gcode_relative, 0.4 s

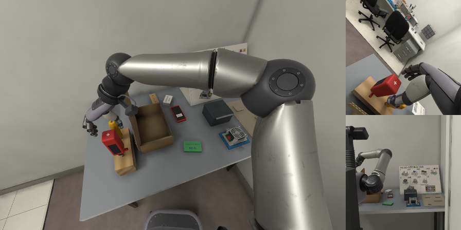R 348 214 252, -1 -1 -100, -35 94 0, 62, tips 13 2 105, 18 77 106, 3 77 105, -10 78 102. Base. Head 2 50. Camera 128 4 587, 65 3 -76, 4 -100 0

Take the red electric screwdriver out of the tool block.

G91 G1 X0.3 Y-0.5 Z-0.8 A0.0 B0.0 C0.0 S62.0
